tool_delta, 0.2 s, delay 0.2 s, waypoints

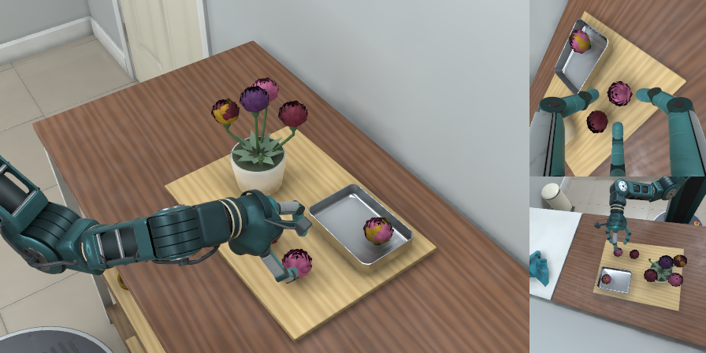R 0 816 670, 43 87 26, -65 49 -58, 64, tips 0 -40 153, 35 20 153, -35 20 152. Base. Camera 915, -3 70 72, 100 4 0

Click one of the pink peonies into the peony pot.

R500500500500500500501t500500500i500500500m500500500 B500500500
